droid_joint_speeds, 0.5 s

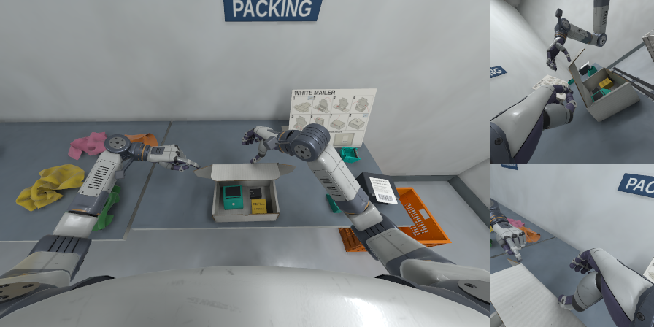R joints 28 25 -32 123 39 -72 37, 498 -17 1060, 5 47 -88, 91 35 24, 60, tips 17 9 124, 21 84 125, 4 84 126, -12 85 121, -27 83 111. L joints 20 40 -12 86 106 -84 -77, 493 232 960, 3 -47 -88, -6 88 -48, 0, tips 32 -78 94, 29 -110 122, 5 -40 64, -10 -38 59, -22 -37 54. Torso joints 781. Base. Head 0 53. Camera 122 0 1485, 60 0 -80, 0 -100 0

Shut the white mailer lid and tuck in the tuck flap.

[0.00, 0.00, 0.00, 0.00, 0.00, 0.00, 0.00, 0.37, -0.004, 0.001, 0.000, 0.000, 0.000, 0.000, 0.000, 0.000, 0.000, 0.000, 0.000, 0.000, 0.000, 0.000, 0.000, -0.01, 0.00, 0.00, 0.01, 0.00, 0.00, 0.00, 1.00, 0.000, 0.000, 0.000, 0.000, 0.000, 0.000, 0.000, 0.000, 0.000, 0.000, 0.000, 0.000, 0.000, 0.000, 0.000, 0.000, 0.000, 0.000, 0.000, 0.00, 0.00]
